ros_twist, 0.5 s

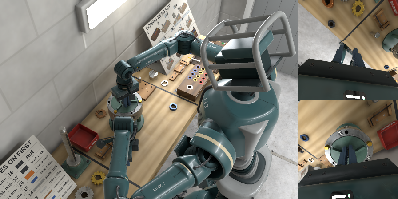R 486 24 161, 1 0 -100, 38 92 0, 6. L 313 270 199, 0 0 -100, 52 -85 0, 30. Base. Camera -70 725 1219, 35 -55 -76, -85 -53 0

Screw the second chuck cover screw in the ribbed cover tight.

right_twist: {linear: {x: 0.000, y: -0.001, z: 0.000}, angular: {x: 0.02, y: 0.00, z: -2.23}}
right_gripper: {position: 0.000}
left_twist: {linear: {x: 0.000, y: 0.000, z: 0.000}, angular: {x: 0.00, y: 0.00, z: 0.00}}
left_gripper: {position: 0.030}
cmd_vel: {linear: {x: 0.000, y: 0.000}, angular: {z: 0.000}}
